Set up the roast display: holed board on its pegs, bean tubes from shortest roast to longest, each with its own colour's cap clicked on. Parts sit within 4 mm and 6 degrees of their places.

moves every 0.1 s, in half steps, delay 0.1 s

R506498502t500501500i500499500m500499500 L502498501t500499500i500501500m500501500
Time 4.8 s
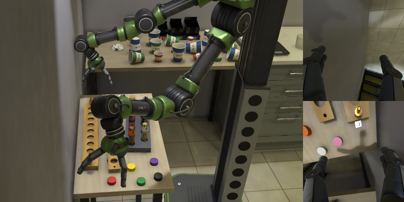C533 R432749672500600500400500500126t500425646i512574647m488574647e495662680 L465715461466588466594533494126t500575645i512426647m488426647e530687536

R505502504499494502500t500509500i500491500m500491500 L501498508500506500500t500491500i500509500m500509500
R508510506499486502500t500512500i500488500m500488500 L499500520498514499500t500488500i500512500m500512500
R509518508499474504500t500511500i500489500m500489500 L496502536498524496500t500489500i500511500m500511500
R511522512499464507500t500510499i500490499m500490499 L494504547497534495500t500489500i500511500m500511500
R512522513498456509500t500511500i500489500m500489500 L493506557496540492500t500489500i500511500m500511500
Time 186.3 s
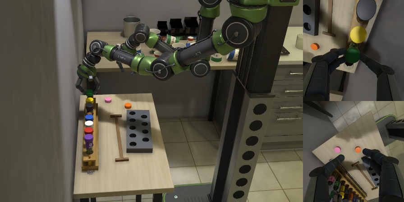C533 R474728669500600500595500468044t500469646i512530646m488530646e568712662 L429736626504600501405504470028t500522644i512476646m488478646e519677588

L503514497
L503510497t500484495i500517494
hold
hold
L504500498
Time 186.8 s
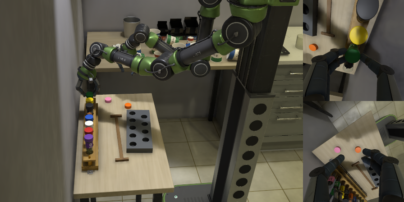C533 R474728669500600500595500468044t500469646i512530646m488530646e568712662 L429738626504600501405504470028t500522645i512476646m488478646e519677588

hold
hold
L501504498
L501508498t500472488i500524491m500523491
L503516497t500462478i500532485m500531485
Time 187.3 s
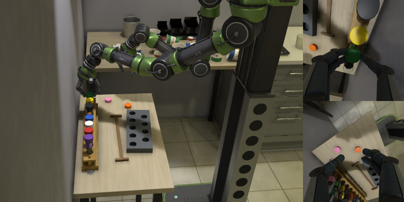C533 R474728669500600500595500468044t500469646i512530646m488530646e568712662 L429739626504600501405504470028t500523645i512477646m488478646e519677588

L504522498t500462478i500533485m500532485
L505530497
L505534497t500464480i500534484
Lt500463478i500532487
L504532495
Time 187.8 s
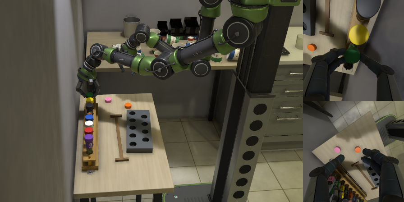C533 R475728669500600500595500468044t500469646i512530646m488530646e568712662 L428740626503600502405503470026t500520643i512476645m488479646e518676589

hold
L507530495
hold
hold
hold
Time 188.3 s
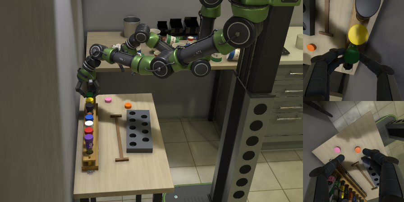C533 R475728669500600500595500468044t500469646i512530646m488530646e568712662 L428741626503600502405504470025t500519643i512475646m488478646e518675589

R499512492500498500500 L505512497t500481492i500518495m500518495
R500530482500496500500 L503498497500500500500t500500501i500501500m500501500
R501556464500490500500 L501496498t500501500i500499500m500499500
R503580450500484500500 L501494498t500502500i500498500m500498500
R504598440500478500500 L504482498t500503499i500497500m500497500
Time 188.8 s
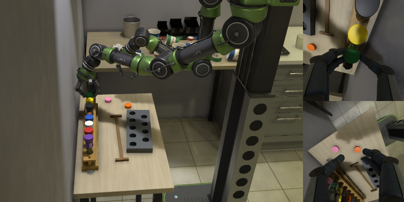C533 R474734665501600500596500471044t500469646i512530646m488530646e570712662 L428740626504600502405504470030t500522643i512473646m488476646e518676589

R506612437500472500500 L507468495i500497500m500497500
R507616446499472502500 L515456482t500502500
R506612458499476502500 L528454461500498500500t500503501i500499500m500497500
R505592473499482502500 L547458432t500504502i500501500
R503568484 L562464408500496500500t500505502i500501500m500498500
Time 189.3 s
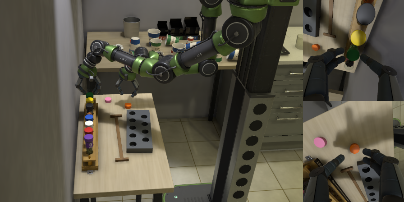C533 R475756655501600500599499489044t500469646i512530646m488530646e577711664 L430734623503600502405504469037t500525643i512470646m488472646e521680587

R502540491 L573472392500496500500t500504501
L578478386499494502500t500503501
L581482383497494500500t500502501i500500501
L582486381497492500500
L582490381498492499500t500501500
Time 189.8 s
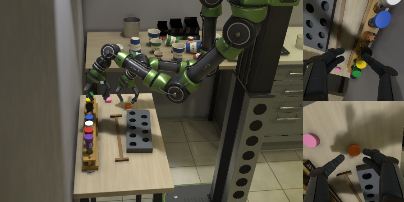C533 R475763653500600500600500492044t500469646i512530646m488530646e578711664 L445728601502600502406503466043t500530645i512470646m488471646e535696574

L581492380500492500500
L579494381499492502500
L579494381497492500500
L581496383497492500500m500499500
L581496383497492500500
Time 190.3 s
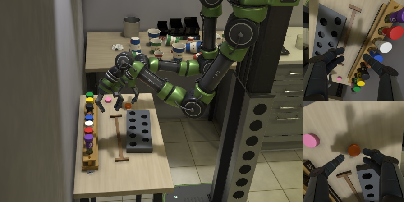C533 R475763653500600500600500492044t500469646i512530646m488530646e578711664 L461727577501600501408502461043t500531645i512470647m488471646e551706563

L581496383
L581496383497494500500
L580498384500494500500
L580498384499494502500
L576500391499494502500
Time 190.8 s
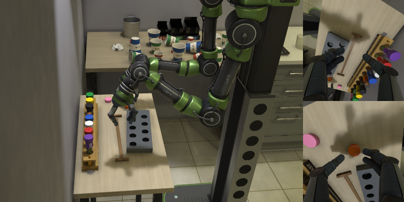C533 R475763653500600500600500492044t500469646i512530646m488530646e578711664 L477726552500600501410501456044t500531645i512470647m488470646e568710555

L571502400
L556506422498496499500
L541508443
L521506468
L512504486
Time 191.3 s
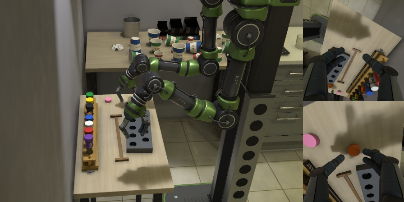C533 R475763653500600500600500492044t500469646i512530646m488530646e578711664 L489727535500600501411500454044t500531645i512470647m488470646e580712553

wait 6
L502500501
hold
hold
R503508503 L502498501
R505516504
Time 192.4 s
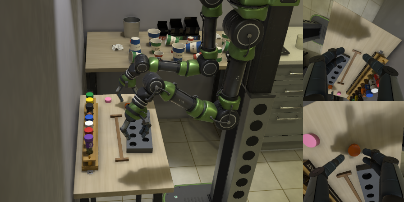C533 R475763653500600500600500492044t500469646i512530646m488530646e578711664 L490728534500600500411500454044t500531645i512470647m488470646e581712553

R505530504
R503538503t500504500i500496500m500496500
R502538501t500505500
R502530501t500505500i500496500m500496500
R502518501t500505500i500496500m500496500
